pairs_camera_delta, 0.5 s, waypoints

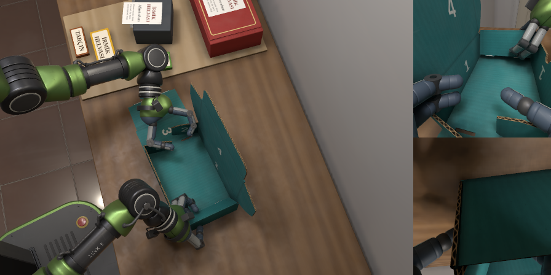R -24 213 1183, 42 8 90, -42 -86 27, 32, tips 0 -25 130, 12 24 131, -12 24 131. L -64 15 1208, 62 79 5, -78 62 -7, 45, tips 0 31 129, 12 -30 131, -12 -32 131. Base. Camera 1208, 0 -35 -94

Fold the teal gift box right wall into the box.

R: position x=+5 y=+5 z=+0 rotation rx=-0.1 ry=+0.0 rz=+0.0 grip=-15 thumb thumb_x=+0 thumb_y=+12 thumb_z=-5 index index_x=+0 index_y=-6 index_z=-3 middle middle_x=+0 middle_y=-9 middle_z=-3 | L: position x=-4 y=+7 z=+10 rotation rx=-1.0 ry=+1.4 rz=-0.5 grip=-1 thumb thumb_x=+0 thumb_y=+0 thumb_z=+0 index index_x=+0 index_y=+1 index_z=+0 middle middle_x=+0 middle_y=+2 middle_z=+0 | base forward=+0 left=+0 turn_left=+0.0
